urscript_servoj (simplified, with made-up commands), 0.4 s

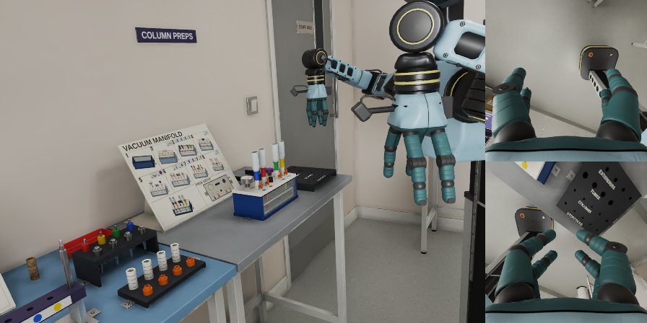R joints 131 97 -106 127 -78 112 -62, 321 -381 250, 0 1 -100, 10 -100 -1, 29, tips 19 -22 131, 19 23 131, -19 22 131, -19 -22 131. L joints 114 104 -84 126 -77 116 -64, 290 417 266, 0 0 -100, 0 -100 0, 112, tips 19 66 131, 19 -66 131, -19 -66 131, -19 66 131. Torso joints 731. Base. Camera 510 972 451, 7 -97 -23, -99 -5 -9
right: servoj([2.2927, 1.6912, -1.8570, 2.2143, -1.3616, 1.9531, -1.0896])
right: rq_move(190)
right: set_thumb([0.019, -0.022, 0.131])
right: set_index([0.019, 0.023, 0.131])
right: set_middle([-0.019, 0.022, 0.131])
right: set_ring([-0.019, -0.022, 0.131])
left: servoj([1.9823, 1.8105, -1.4737, 2.2069, -1.3364, 2.0262, -1.1239])
left: rq_move(0)
left: set_thumb([0.019, 0.066, 0.131])
left: set_index([0.019, -0.066, 0.131])
left: set_middle([-0.019, -0.066, 0.131])
left: set_ring([-0.019, 0.066, 0.131])
set_torso([0.731])
set_base([0.000, 0.000, 0.0000])

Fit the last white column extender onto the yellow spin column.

right: servoj([2.2759, 1.7082, -1.8649, 2.2261, -1.3807, 1.9462, -1.0989])
right: set_middle([-0.019, 0.023, 0.131])
right: set_ring([-0.019, -0.023, 0.131])
left: servoj([1.9825, 1.8112, -1.4734, 2.2085, -1.3369, 2.0261, -1.1234])
set_base([0.000, 0.000, -0.0003])
